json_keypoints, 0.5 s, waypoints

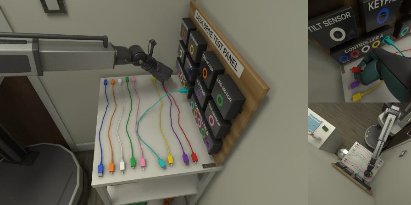R 752 471 79, 7 73 -68, 90 -35 -28, 0, tips 15 35 122, 16 62 122, 7 33 70, -8 29 65, -17 31 57. Base. Camera 778 -288 644, -8 69 -72, 99 13 2
{"arm": {"points": [743.3, 383.3, 160.1, 743.2, 474.8, 81.8, 761.2, 467.9, 76.2], "thumb": [15.3, 35.1, 121.7], "index": [15.7, 62.5, 122.3], "middle": [6.6, 32.7, 70.2], "ring": [-8.2, 28.5, 64.7], "little": [-17.0, 31.2, 56.8]}, "base": [0.0, 0.0, 0.000]}

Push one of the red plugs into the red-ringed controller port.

{"arm": {"points": [730.6, 382.2, 163.1, 755.4, 473.9, 89.1, 769.0, 461.6, 81.1], "thumb": [16.2, 43.7, 119.0], "index": [16.7, 55.8, 121.3], "middle": [6.6, 32.7, 71.2], "ring": [-8.6, 28.6, 63.1], "little": [-16.4, 31.2, 57.3]}, "base": [-0.1, 0.2, 0.000]}
